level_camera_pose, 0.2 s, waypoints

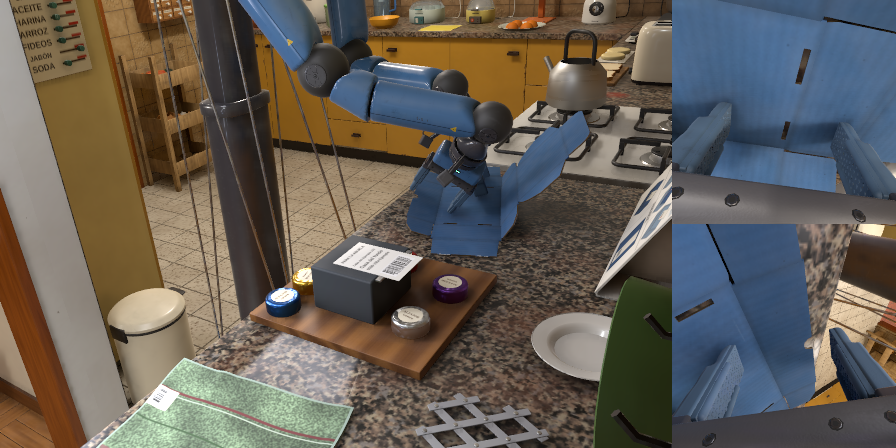R 165 498 1154, -39 79 48, -82 -53 22, 80. L 286 523 1267, 30 95 -8, 26 0 97, 92. Base. Camera 542, -3 43 90, 100 8 0
R541624538461579548418447522080 L571631567530595492526500597092 B500500500

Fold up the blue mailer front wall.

R538625539491592539405480525044 L572633567530595492525500597092
